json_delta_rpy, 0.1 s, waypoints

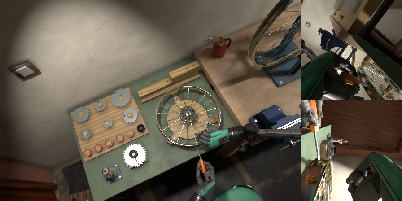R 554 -23 147, 83 36 -42, -25 92 31, 0, tips 21 44 80, 17 48 125, 6 44 75, -10 40 66, -23 39 60. L 440 29 56, 91 -36 20, 33 93 19, 11, tips 15 -32 124, 24 -58 125, 6 -58 125, -10 -43 56, -22 -42 50. Base. Camera 387 207 1181, 39 -13 -91, -54 -83 -11

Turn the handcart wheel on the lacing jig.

{"right": {"position": {"x": -0.2, "y": -0.5, "z": 0.4}, "rotation": {"roll": 0.1, "pitch": 0.6, "yaw": -0.4}, "thumb": {"thumb_x": 0.0, "thumb_y": 0.1, "thumb_z": -0.5}, "index": {"index_x": 0.2, "index_y": 0.0, "index_z": -0.3}, "middle": {"middle_x": 0.0, "middle_y": 0.0, "middle_z": -0.1}, "ring": {"ring_x": -0.1, "ring_y": 0.2, "ring_z": 0.6}, "little": {"little_x": 0.0, "little_y": 0.0, "little_z": -0.1}}, "left": {"position": {"x": 0.8, "y": 1.3, "z": -0.9}, "rotation": {"roll": -34.7, "pitch": 9.2, "yaw": -11.7}, "grip": 0.00, "thumb": {"thumb_x": 1.8, "thumb_y": -19.2, "thumb_z": -6.3}, "index": {"index_x": -3.2, "index_y": 13.2, "index_z": -4.7}, "middle": {"middle_x": -0.1, "middle_y": 5.2, "middle_z": -2.2}, "ring": {"ring_x": -0.1, "ring_y": -0.1, "ring_z": -0.1}, "little": {"little_x": 0.3, "little_y": -0.1, "little_z": -0.1}}, "base": {"forward": 0.0, "left": -0.1, "turn_left": 0.0}}
